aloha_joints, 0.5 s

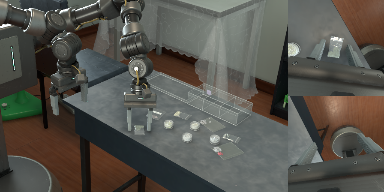R joints 139 -15 -122 90 -41 46 -157, 449 84 109, 0 0 -100, 0 -100 0, 110. L joints -57 146 45 98 -41 17 110, 610 254 15, 24 -25 -94, -72 -69 0, 57. Torso joints 456. Camera 1464 -699 857, -58 66 -49, 74 67 3
[-1.004, 2.552, 0.785, 1.709, -0.712, 0.301, 1.926, 0.51, 2.421, -0.267, -2.135, 1.572, -0.714, 0.810, -2.748, 1.00, 0.456]

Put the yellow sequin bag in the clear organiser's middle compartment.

[-1.003, 2.551, 0.785, 1.711, -0.712, 0.299, 1.927, 0.00, 2.421, -0.267, -2.135, 1.572, -0.714, 0.810, -2.748, 1.00, 0.456]
